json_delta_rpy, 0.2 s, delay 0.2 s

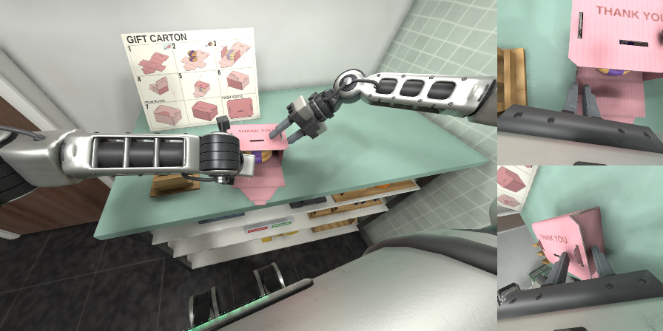R 441 -233 867, 20 65 -73, -21 -70 -68, 43. L 403 -81 832, 51 -19 -84, -42 -91 -5, 10. Base. Head -19 50. Camera 112 -25 1196, 61 -21 -77, -32 -95 0

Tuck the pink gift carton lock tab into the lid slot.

{"left": {"position": {"x": -8.4, "y": -4.2, "z": 2.5}, "rotation": {"roll": 2.8, "pitch": 1.9, "yaw": -7.1}}}
